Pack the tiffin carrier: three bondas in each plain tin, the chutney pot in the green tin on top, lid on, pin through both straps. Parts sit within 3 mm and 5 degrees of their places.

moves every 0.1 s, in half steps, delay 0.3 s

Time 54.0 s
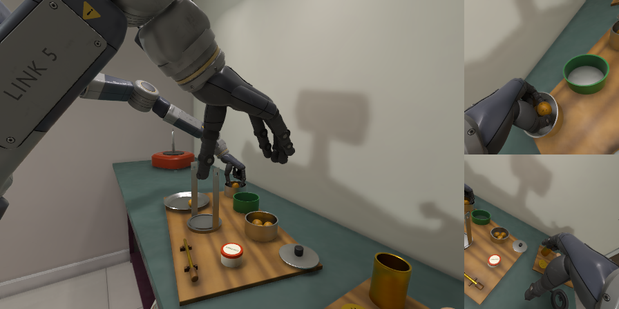C510 R505518331506597523586484548096t515488623i521606624m504606625r487607622l472604602e442534278 L507576476500599486400500500015t515474624i516432625m507455563r490458556l478459551e416487465

hold
hold
Lt500493499i500506499r500499500
Lt500498500i500502500
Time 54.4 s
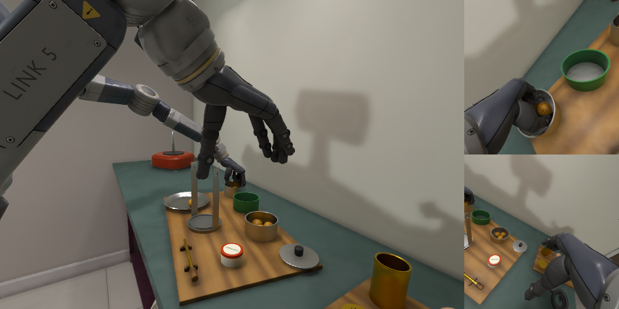C510 R505517331506597523586484548096t515488623i521606624m504606625r487607622l472604602e442534278 L507579476500599486400500500015t515474624i516432625m507455563r490458556l478459551e417490464

Lt500501500i500499500r500501500
Lt500502500i500498500r500501500
Lt500503500i500497500
hold
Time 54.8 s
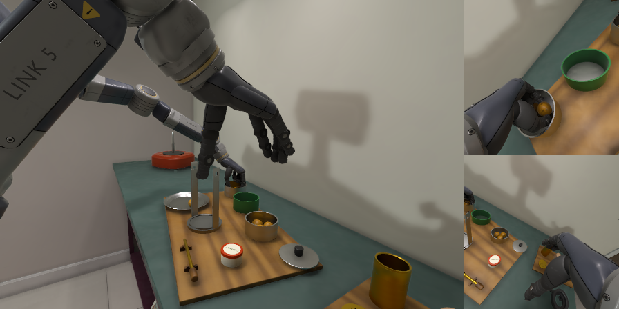C510 R505517331506597523586484548096t515488623i521606624m504606625r487607622l472604602e442534278 L507579476500599486400500500016t515475625i515431626m507455563r490457556l478459551e417490464

Lm500501502r500500502l500501501
Lm500501506r500500504l500501503
Lr500501503
Lt500501500m500500506r500501506l501501506
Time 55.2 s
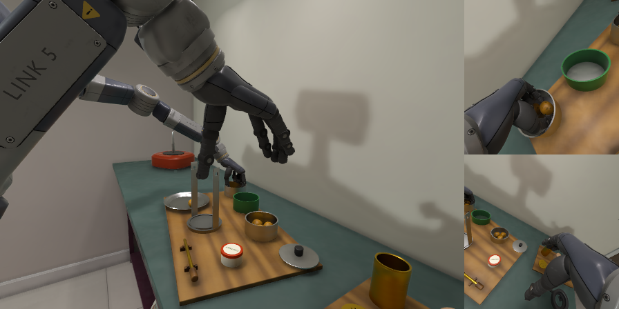C510 R505517331506597523586484548096t515488623i521606624m504606625r487607622l472604602e442534278 L507579476500599486400500500021t515478625i515428626m507455563r490458556l478459551e417490464

Lm500500506l501500504
Lr500500504
Ll500500502
L497492497r500500502
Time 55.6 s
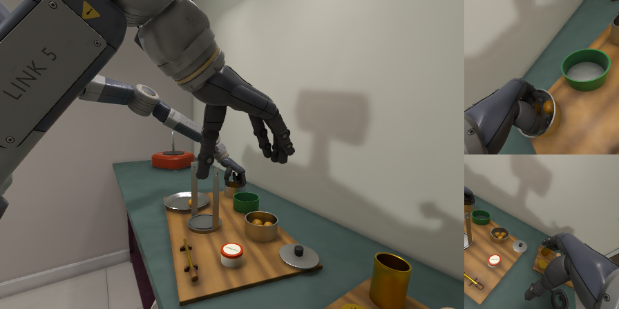C510 R505517331506597523586484548096t515488623i521606624m504606625r487607622l472604602e442534278 L507579476500599486400500500021t515478625i515428626m507457570r490460562l478460556e417490464

L497472497
L497448497500502500500
L493430495503504495500l501501501
L486426491505504488500
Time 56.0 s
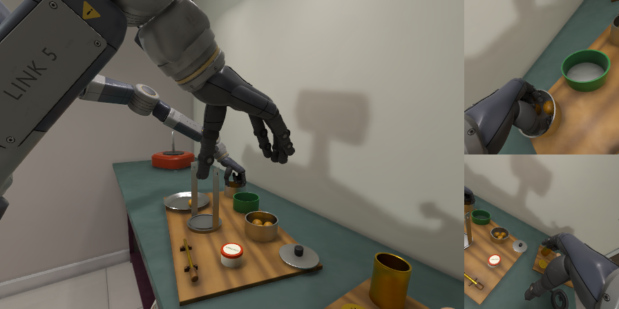C510 R505517331506597523586484548096t515488623i521606624m504606625r487607622l472604602e442534278 L507578476500599486400500500021t515478624i515428626m507457574r490459565l478460558e417490464

L476442482508504479500
L463462471511504474500
L451476460516502473500
L445482450519496473500
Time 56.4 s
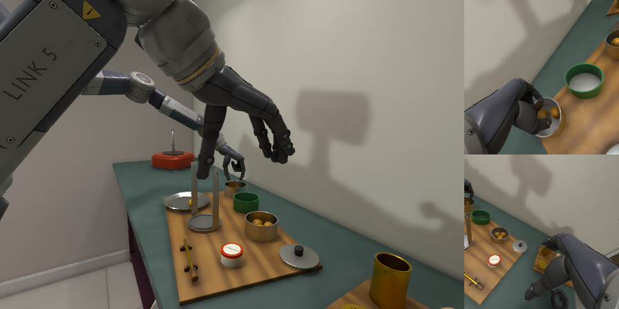C510 R505517331506597523586484548096t515488623i521606624m504606625r487607622l472604602e442534278 L505564474506599489400507503021t515479625i515428626m507457574r490460566l479461560e411478469

L436492437521490479500
L430500431524486484500e511438488
L430508431524484494500e535454479
L434514438528484504500e539476481
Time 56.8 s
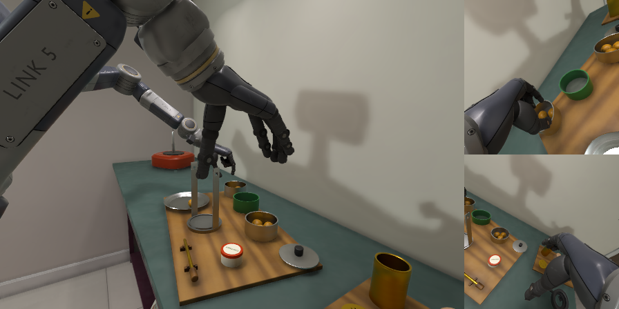C510 R504517331506597523586484548096t515488623i521606624m504606625r487607622l472604602e443534278 L495559466526596502404526504021t515479625i515428626m507457574r490460566l479461560e397471475

L441520446528486513500e546496480
L449524452527488519500e552508480
L457524458527492521500e554518479
L464524463526494523500e552524477
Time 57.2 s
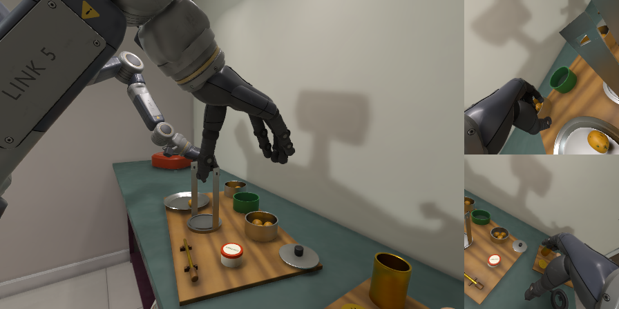C510 R505518331506597523586484548096t515488623i521606624m504606625r487607622l472604602e443534278 L481561453527593524404528498021t515479625i515428626m507457574r490460566l479461560e401461472

L471524467521494521500e547534477
L476522473520494520500e538538482
L484514482513494515500e526528487
L491508490508496509500e516522491
